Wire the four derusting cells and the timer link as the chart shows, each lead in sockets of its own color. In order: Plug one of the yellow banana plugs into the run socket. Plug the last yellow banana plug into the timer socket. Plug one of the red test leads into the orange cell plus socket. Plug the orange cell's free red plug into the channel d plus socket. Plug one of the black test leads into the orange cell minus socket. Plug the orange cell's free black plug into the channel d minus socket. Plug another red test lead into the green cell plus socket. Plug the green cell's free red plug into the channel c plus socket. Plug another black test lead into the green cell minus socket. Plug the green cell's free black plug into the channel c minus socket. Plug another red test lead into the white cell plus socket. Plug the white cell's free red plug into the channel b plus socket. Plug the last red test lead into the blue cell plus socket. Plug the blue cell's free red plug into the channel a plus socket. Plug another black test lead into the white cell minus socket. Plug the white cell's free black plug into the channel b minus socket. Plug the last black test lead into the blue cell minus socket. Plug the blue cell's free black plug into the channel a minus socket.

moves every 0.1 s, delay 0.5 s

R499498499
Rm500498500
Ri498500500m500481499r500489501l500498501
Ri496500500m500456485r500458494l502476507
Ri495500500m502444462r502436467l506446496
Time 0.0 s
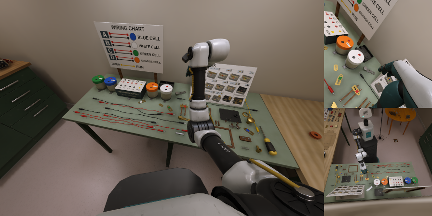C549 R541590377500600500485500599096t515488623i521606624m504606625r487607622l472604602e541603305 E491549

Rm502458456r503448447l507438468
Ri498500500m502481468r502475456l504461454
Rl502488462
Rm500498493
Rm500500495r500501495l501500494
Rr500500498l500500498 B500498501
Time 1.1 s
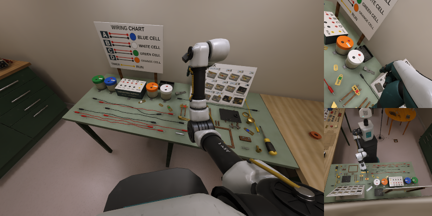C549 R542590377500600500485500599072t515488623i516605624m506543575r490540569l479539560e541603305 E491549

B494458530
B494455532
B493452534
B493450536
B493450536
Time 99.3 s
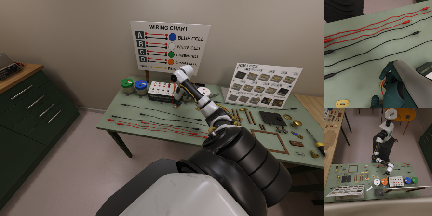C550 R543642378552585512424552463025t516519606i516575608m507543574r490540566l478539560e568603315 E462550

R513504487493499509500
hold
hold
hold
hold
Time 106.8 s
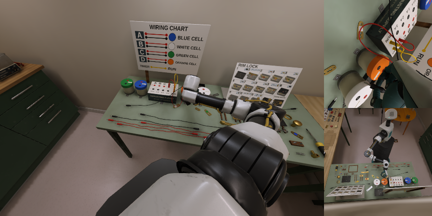C550 R558625394575551541436541565000t519534607i519553609m507545563r490543556l478542551e594584305 E462550

R495495505507494499500t501517490i504481486
R497497502
hold
hold
hold
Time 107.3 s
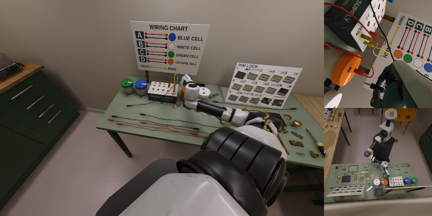C550 R552616405565533568427503568000t519534607i519553609m507545563r490543556l478542551e594590300 E462550

hold
R499499500
hold
hold
hold
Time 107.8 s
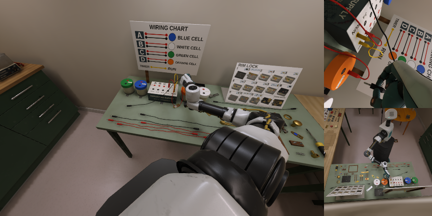C550 R551615406562528574424500564000t519534607i519553609m507545563r490543556l478542551e595589300 E462550

R499516501500500502500
R498533502500500504500
R498538502500500504500
R497527501500500502500
R498516500
R499510499
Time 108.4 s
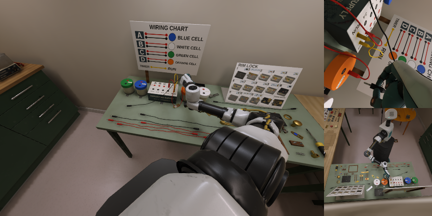C550 R551615406562528573424500565000t519534607i519553609m507545563r490543556l478542551e594590300 E462550

hold
R500503499
hold
hold
hold
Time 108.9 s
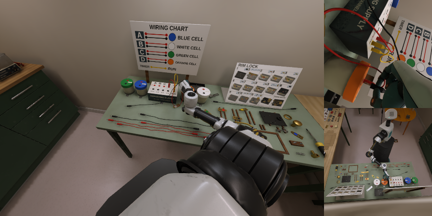C550 R551629407561531573424497565000t519534607i519553609m507545563r490543556l478542551e586605293 E462550

hold
R499500500t502519488i505479483
R499503501t502520487i505478482
R499508500
R499512499
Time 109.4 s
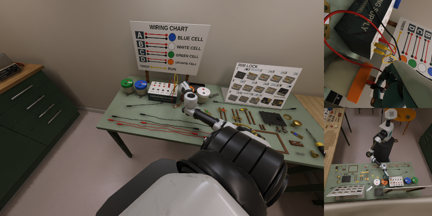C550 R551631407561531573424497565000t518534607i519553610m507545563r490543556l478542551e586606293 E462550

R499515499
R499517499
R499516499
R500514499
R500512500
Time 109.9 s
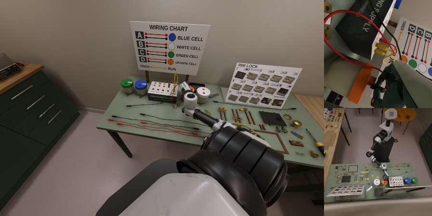C550 R551632407561531573424497565000t518534607i519553610m507545563r490543556l478542551e585607293 E462550

hold
hold
R499507500t507519488i506477481
R499504500t506515491i504483486m500500502r500499502l500499501
R499502500t505505497i501497494m500499507r500499503l501498505
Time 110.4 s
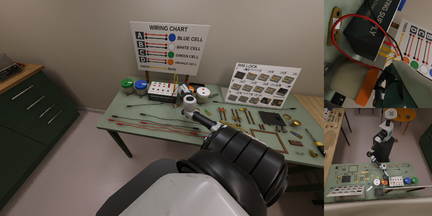C550 R550636408561530574424496564000t514535606i519554610m507545563r490543556l478542551e583610292 E462550

R499500500t504498500i499507497m500499510r500498508l501497506
R498499500t504497500i499508498r500498507l501499507
R498495500t503497501i499507499m499500505
R499486500501500498500r500499503
R500477500501500496500t501499500i500501500l500500501
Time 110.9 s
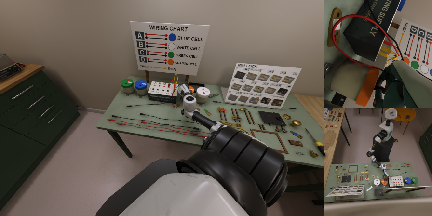C550 R550636407561531573424496565000t513535606i519554610m507545564r490543557l478541551e583610292 E462550

R500472501500500496500i500499500
R500473501500500496500
R500481501t499501500
hold
hold
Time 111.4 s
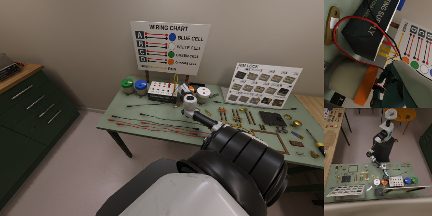C550 R551633406561530573424497565007t518532607i518563607m506543574r490540565l479539559e584609291 E462550

Rr500501501
hold
hold
Rr499500500
Rt499491500i499509500
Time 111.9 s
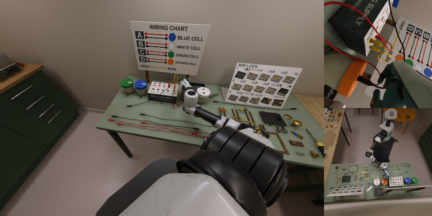C550 R551625407562527573424500565006t518532606i518562607m506543574r490540566l479539559e588602294 E462550

R498497500t499487501i498513500
R497496500t499488501
R496495498t499493500
R493495494
R489493488t500499499r501500500
R485490482
R482487476498500502500
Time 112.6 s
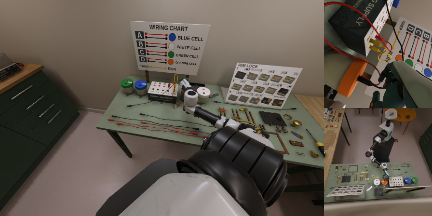C550 R551625407562527573424500565016t517525607i517569608m506543574r489540566l478539559e588603294 E462550

R480487471495500504500
R475492463491500505500
R470500457488500508500
R464508458487501513500
R460511468489503520500
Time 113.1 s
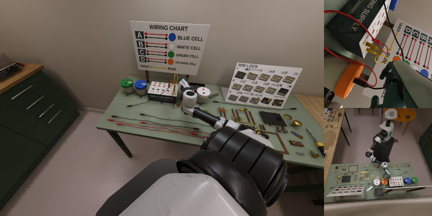C550 R547623403562527573424500565026t516519606i516575608m506543574r490540566l478539559e588604293 E462550

R457514485490507529500
R454515501491510535500
R449517510489512539500
R443519512488512539500
R438521511486512537500
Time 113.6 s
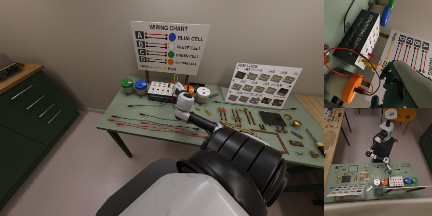C550 R535622386558545568424500564026t516519606i516575608m506543574r490540566l479539559e585610287 E462550

R435522511484511534500
R433521510483511530500
R432521510482511526500
R431521509482510522500
R433520508482509518500
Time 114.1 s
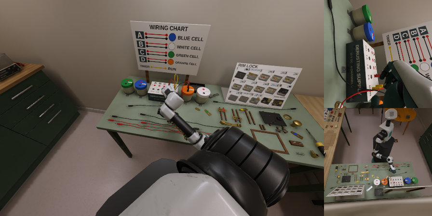C550 R512631384531581550442474578026t516519606i516575608m506543574r490540566l479539559e557627284 E462550

R436518506484508515500
R441516505486507512500
R449514503488505509500
R457511502490504507500
R465508500493503505500
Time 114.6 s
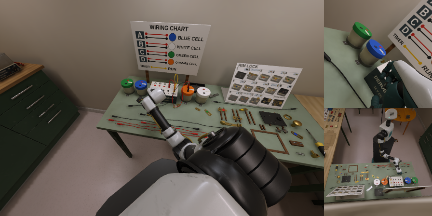C550 R479643388494597522471478593026t516519606i516575608m506543574r490540566l479539559e525629289 E462550

R474505499495502504500
R487502499
R495499499
hold
hold
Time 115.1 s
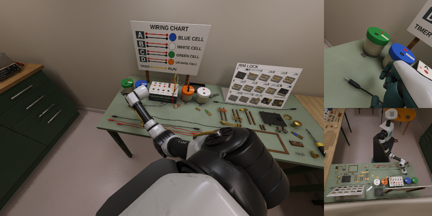C550 R452652390477597500484496599026t516519606i516575608m506543574r490540566l479539559e505620296 E462550

hold
R500498499
hold
R501498499
hold
hold
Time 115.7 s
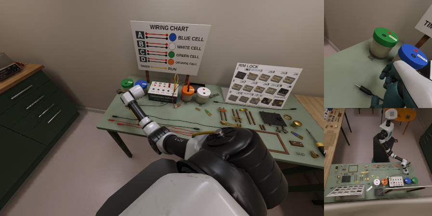C550 R445653390473596496486500599026t516519606i516575608m506543574r490540566l479539559e500617298 E462550

hold
R496506497500503500500t501508500i501492500
R493513496500506501500t500503500i501497499r500500499
R490519495501508501500t501512497i502488496m501500498r500500497l500500498
R491519496501507501500t501505500i501495500m500500501r499500500l501500500
R493518496501505500500m500500501r500500501l500500501
R497514498t500498501
R500510499t500500501
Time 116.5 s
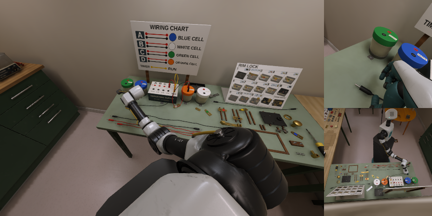C550 R444655390473596496488500599021t517522606i517571608m506543574r490540566l479539559e500617298 E462550

R501505499t500504498i501493497m500500499r500500499l500500499
R500501499500500500500t501514494i502484493m500500497r500500497l501500497
Rt500499500i499501501m501500500r499500500l501500500
Rt500496502m500500501r500500501
Rt499494503i498509504
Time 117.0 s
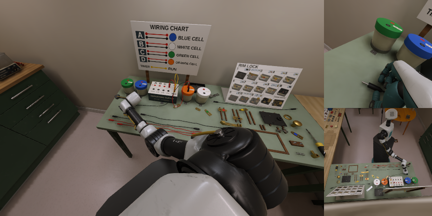C550 R441664389472596499496499600012t518528606i518565607m506543574r490540566l478539560e497617296 E462550

Rt500497501i500504501
Rt500504500i501495500
Ri501494500
hold
Rt500503500i500495500
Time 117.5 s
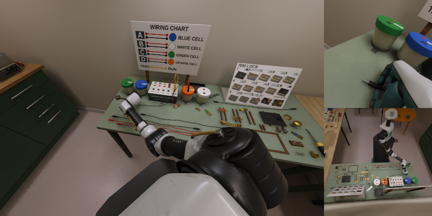C550 R441665389472596499496500600009t518530606i518564607m506543574r490540566l479539559e497617296 E462550

Ri500494499
hold
Ri500499500
Rt501505497i501495497m500500499r500500499l500500499
Rt501511493i502489493m500500497r500500497l500500497
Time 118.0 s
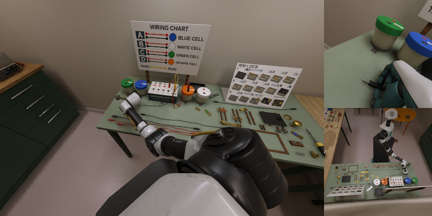C550 R441665389472596499496500600004t518533606i518560608m506543574r490540566l479539560e497617296 E462550

Rt502515491i503485490
R500498499m500500497r500500497
R500494499t502515492i504484490m500500497r500500497l501501497
R500490499i503484490m500500497
R500487499m500500497r500500497
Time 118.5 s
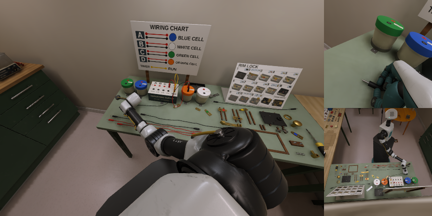C550 R441665389472596499496500600000t518535606i519556608m506543573r490540566l479539559e497617296 E462550

R500486498m500500497r500500497l500500498
R500485498t501512494i503488492m500500497l500500498
R500485499t500507496i501492495m500500497r500501497l500500498
R500490499t500506497m500500497l500501498
Rm500501498
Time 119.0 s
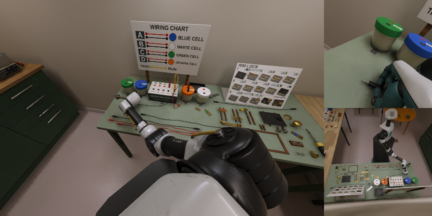C550 R441663389472596499496500600000t518535606i519556608m506543568r490540561l479540555e497617296 E462550

Rr499501499
hold
hold
R499490498t501508496i502491495m500501499r500501499l500501500
R499482499
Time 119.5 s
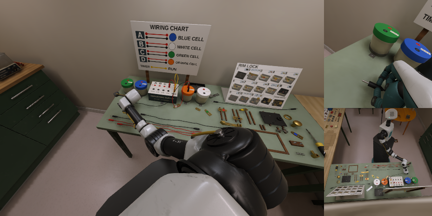C550 R441658389472596499496500600000t518535606i519555608m506543564r491541557l479541552e497617296 E462550

R505475501503498498500i502491494r500501499
R515474505506495494500t501509496
R528474509511492489500i502490494
R538475513515490485500
R547475515518488481500
R553473517520488477500
R557471518520489474500
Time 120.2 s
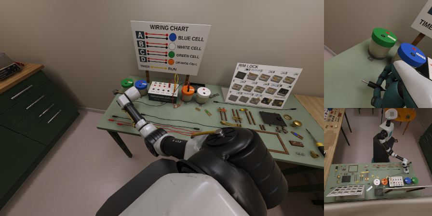C550 R442652390474597501495498600000t518535606i519555608m506545562r490543556l478542551e497617296 E462550

R559471518521490472500
R559472517520490469500
R558475515519489467500t502511494i498490493
R556477514518489464500
R551481512516490464500
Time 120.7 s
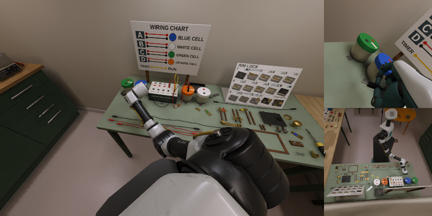C550 R464641398500597525474476594000t518535606i523555608m506545562r490543556l478542551e505621296 E462550

R546484510514491465500
R540487508512492467500
R534489507510494471500
R529491505508495474500
R523492504505496479500
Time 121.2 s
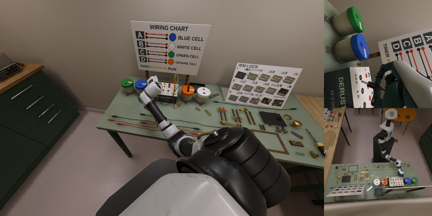C550 R493628407539573556443471577000t518535606i523555608m506545562r490543556l478542551e522625297 E462550

R517493503504497483500
R510495501502498490500
Rt503511494
hold
hold
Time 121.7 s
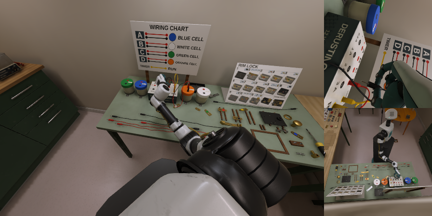C550 R511622412560537571426492566000t518535606i523555608m506545562r490543556l478542551e537626297 E462550

hold
hold
R499515504507501501500
R497530507511501502500
R496536505509500501500t504512493i499488492
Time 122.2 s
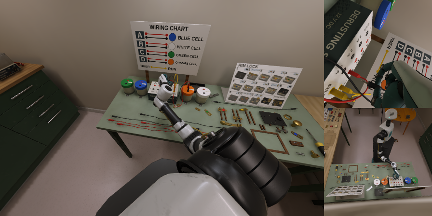C550 R515620413562528573423500564000t518535606i523555608m506545562r490543556l478542551e541625297 E462550

R498523501t504513493i499488491
R505510496i500487491
R513502493i502489493
R517498491
R517497491
R511493493t499514492i500486491
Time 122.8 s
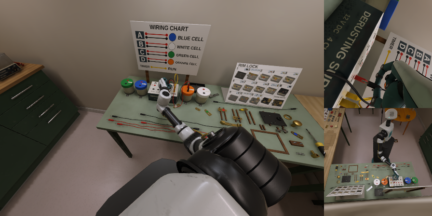C550 R514629415562522575424493565000t519535606i522555608m506545562r490543556l478542551e541626295 E462550

R503486497
R488479501
R477475503
R479474502
R490475500
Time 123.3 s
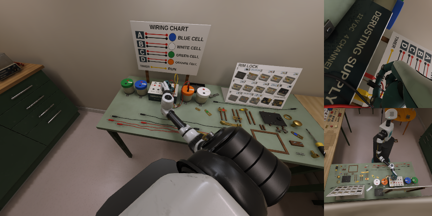C550 R519632413562521576424492564000t520535606i522555609m506545562r490543556l478542551e548626293 E462550

R499483499t501512494i503487492
R501492499t501508496i502491495l500500499
Rt500508496
hold
R499498499
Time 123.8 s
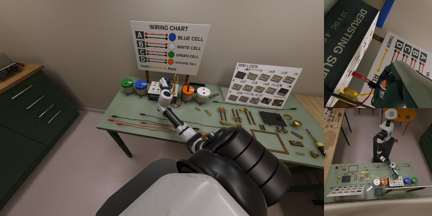C550 R515624413562521576424492565000t518535606i519555609m506545562r490543556l478542551e543626294 E462550

hold
R500500499
R500514499495500499500
R500528498491499497500
R499530498492499497500
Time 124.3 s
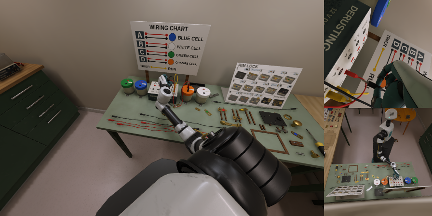C550 R514620413562521576424492565000t518535606i520555609m506545562r490543556l478542550e542626295 E462550

R499524498
R499515499499500500500
R499510499
R500504499
hold
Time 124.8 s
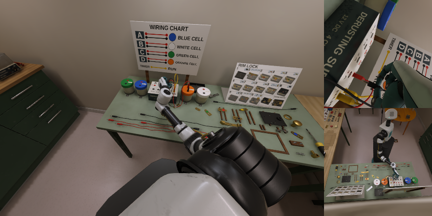C550 R515627413562525574423498564000t518535606i520555609m506545562r490543556l478542550e541626295 E462550

Rt502510495i500489493l500500501
Rt503512494i501488492
Rt503514493i500486491
Rt504515491i498486490
R499500499i502486491l501500500
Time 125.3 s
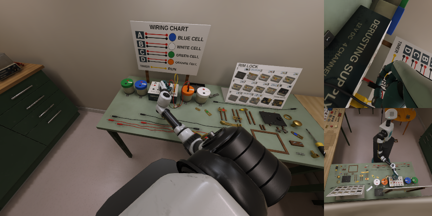C550 R514633413562526574423500564000t517535606i520555609m506545562r490543556l478542550e541627294 E462550

R499501499
R499502499t504516490i503485489
Rt505518489i504483488
hold
Ri504483488
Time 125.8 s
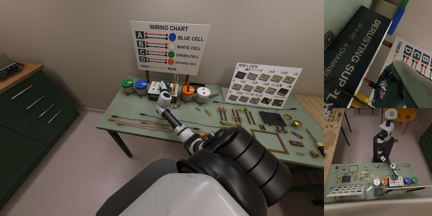C550 R514633413562527574423500564000t517535607i519555609m506545562r490543556l478542551e541627294 E462550

hold
Rt506521487i505481486
R500503498i505480485
R500506498t506521486
R500511497
R500517497
R500521496t506521487
R501523496i505480484
R501519496t505520488i505479484
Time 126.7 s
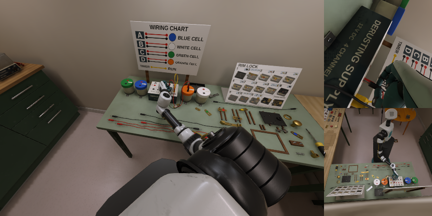C550 R514633413562526574423500564000t516535606i518555609m506545562r490543556l478542551e541627294 E462550

R501515497
hold
hold
hold
R500505498t508520488i505478483
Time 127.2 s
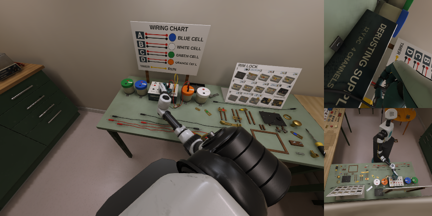C550 R514638413562526574423499564000t515536606i518556610m506545562r490543556l478542551e541627294 E462550

R500503499t507516491i504483487m500499503r500500502l500499501
R499501499t506505497i501495494m500499506r500499503l501497503
R500500498t505497501i499505498m500498509r500498508l501498507
R500499498t505495501i499506498m500499506r500499505l500499505
R500495499t505495501i500506499r500499503l500500503
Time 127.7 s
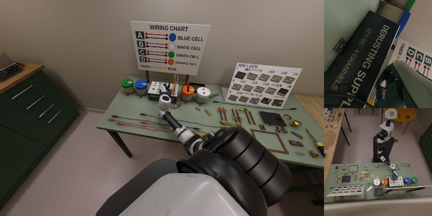C550 R514639413562526574423499564000t512537605i518556610m506545562r490543556l478542551e541627294 E462550

R500478500t502497501m500500502r500500502l500500502
R500464501500500501500i500501500m500500502l501499502
R500469500t499500500m500500503r500500502l500500502
Rt499501500r500500502l500500501
R500497499
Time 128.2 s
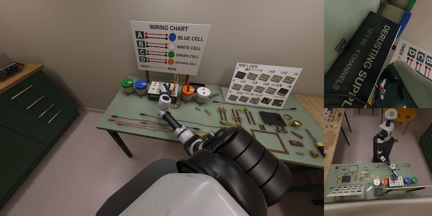C550 R514639412562527574423500564004t517533606i518560608m506543571r490541562l478539557e541627293 E462550

Ri500499500
hold
hold
hold
hold
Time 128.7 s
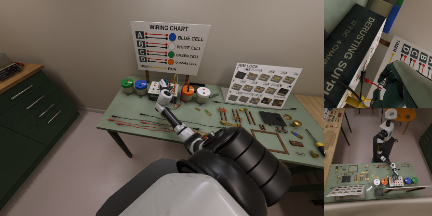C550 R515630413562528574423500564006t518532607i518562608m506543574r490541565l478539559e541627295 E462550

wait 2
R499497499t499489500i498511500
R499496498t499486501i498513500
R497495496
R495495494t499495500
R491493489t500499499
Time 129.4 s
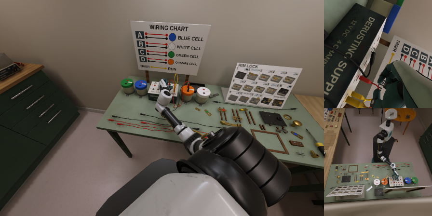C550 R515630413562527574423500564005t517532607i518562608m506543574r490541566l478539559e541627295 E462550

R487489484
R483484478
R481480477500501501500
R486485485498505509500
R493492496495510519500
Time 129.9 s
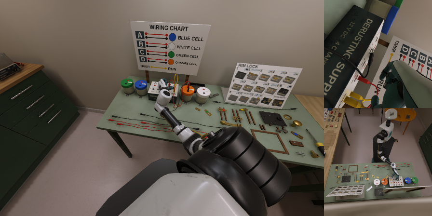C550 R513629412562528574423500564025t516519607i516575608m506543574r490541566l478539559e540627294 E462550

R499499505492514528500
R500501508491517533500
R500503509490519535500
R500503509490520534500
R500503509489521534500
